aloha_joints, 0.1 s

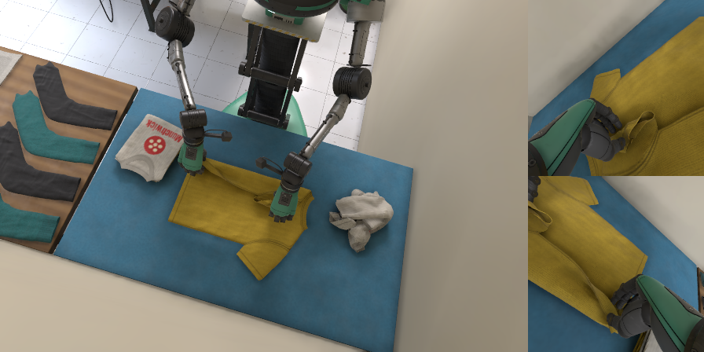R joints 50 21 -50 71 36 -76 35, 567 -118 36, -31 1 -95, 95 1 -31, 15, tips 15 33 124, 21 63 126, 3 63 126, -13 64 123, -29 67 110. L joints 49 14 -35 57 24 -66 22, 639 166 35, -15 0 -99, -99 -1 15, 16, tips 15 -33 124, 21 -64 126, 4 -63 125, -13 -65 123, -29 -67 110. Torso joints 316. Base. Camera 931 114 1031, -36 -2 -93, -28 96 9
[0.856, 0.249, -0.617, 0.998, 0.412, -1.147, 0.386, 0.16, 0.015, -0.033, 0.124, 0.021, -0.064, 0.126, 0.004, -0.063, 0.125, -0.013, -0.065, 0.123, -0.029, -0.067, 0.110, 0.871, 0.364, -0.877, 1.234, 0.624, -1.333, 0.609, 0.16, 0.015, 0.033, 0.124, 0.021, 0.063, 0.126, 0.003, 0.063, 0.126, -0.013, 0.064, 0.123, -0.029, 0.067, 0.110, 0.316, 0.000, 0.000, 0.000]

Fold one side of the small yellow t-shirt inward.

[0.855, 0.248, -0.619, 0.996, 0.400, -1.140, 0.399, 0.37, 0.015, -0.022, 0.124, 0.021, -0.071, 0.125, 0.004, -0.071, 0.125, -0.012, -0.071, 0.122, -0.028, -0.073, 0.109, 0.865, 0.370, -0.878, 1.246, 0.612, -1.320, 0.616, 0.35, 0.015, 0.023, 0.125, 0.021, 0.070, 0.126, 0.004, 0.070, 0.126, -0.013, 0.069, 0.121, -0.028, 0.071, 0.109, 0.316, 0.000, 0.000, 0.000]
